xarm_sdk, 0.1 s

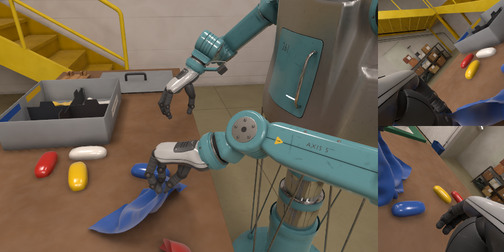R 408 -114 153, 0 0 -100, 97 25 0, 52, tips 15 13 124, 21 80 126, 4 80 125. L 480 209 146, 31 -12 -94, -87 36 -33, 0, tips 13 -39 125, 20 -50 125, 4 -49 125. Base. Camera 489 628 510, -13 -87 -48, -99 15 0
right.set_servo_cartesian([407.8, -113.6, 152.6, 179.9, 0.1, 104.3])
right.set_gripper_position(459)
right.move_thumb(14.8, 13.3, 124.2)
right.move_index(21.2, 80.1, 125.6)
right.move_middle(4.1, 80.4, 125.2)
left.set_servo_cartesian([480.2, 209.0, 146.3, -160.5, 0.2, -112.1])
left.set_gripper_position(0)
left.move_thumb(13.5, -39.3, 124.8)
left.move_index(19.6, -49.8, 125.4)
left.move_middle(3.7, -48.9, 124.7)
base.move(0.0, 0.0, 0.0)

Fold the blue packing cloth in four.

right.set_servo_cartesian([407.7, -113.8, 152.6, 179.9, 0.1, 104.3])
right.move_thumb(14.9, 14.0, 124.2)
right.move_index(21.1, 80.3, 125.6)
right.move_middle(4.1, 80.5, 125.2)
left.set_servo_cartesian([479.8, 214.8, 151.2, -161.7, -0.2, -112.6])
left.set_gripper_position(3)
left.move_thumb(17.1, -60.2, 116.3)
left.move_index(19.4, -36.0, 119.9)
left.move_middle(4.4, -43.6, 121.7)
base.move(0.0, -0.1, 0.0)
